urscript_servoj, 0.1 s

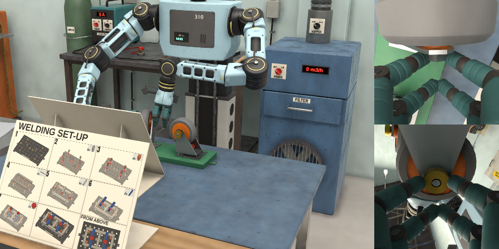R joints 43 37 -79 55 -16 91 -53, 400 -110 922, -32 94 8, -91 -28 -29, 21, tips 18 -19 130, 19 18 131, -19 7 129, -19 -3 129. L joints 55 24 -80 108 -122 85 -85, 377 -11 906, 4 -17 -99, -97 -25 0, 13, tips 19 15 131, 19 -14 130, -19 -4 130, -19 7 130. Torso joints 770. Base. Camera 1913 783 1495, -86 -38 -33, -41 91 1
servoj([0.7536, 0.6536, -1.3844, 0.9651, -0.2841, 1.5825, -0.9189]) # right
rq_move(208) # right
set_thumb([0.018, -0.019, 0.130]) # right
set_index([0.019, 0.018, 0.131]) # right
set_middle([-0.019, 0.007, 0.129]) # right
set_ring([-0.019, -0.003, 0.129]) # right
servoj([0.9661, 0.4163, -1.3931, 1.8845, -2.1329, 1.4803, -1.4901]) # left
rq_move(226) # left
set_thumb([0.019, 0.015, 0.131]) # left
set_index([0.019, -0.014, 0.130]) # left
set_middle([-0.019, -0.004, 0.130]) # left
set_ring([-0.019, 0.007, 0.130]) # left
set_torso([0.770])
set_base([0.000, 0.000, 0.0000])

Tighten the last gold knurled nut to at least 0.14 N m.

servoj([0.7677, 0.6562, -1.4131, 0.9665, -0.2480, 1.5670, -0.7105]) # right
rq_move(241) # right
set_thumb([0.018, -0.002, 0.123]) # right
set_index([0.019, -0.008, 0.118]) # right
set_middle([-0.019, -0.015, 0.117]) # right
set_ring([-0.019, 0.018, 0.116]) # right
servoj([0.9662, 0.4155, -1.3942, 1.8837, -2.1340, 1.4804, -1.4905]) # left
rq_move(255) # left
set_thumb([0.018, 0.004, 0.127]) # left
set_index([0.023, 0.004, 0.122]) # left
set_middle([-0.019, 0.012, 0.121]) # left
set_ring([-0.019, -0.009, 0.122]) # left
set_base([0.000, 0.000, -0.0001])
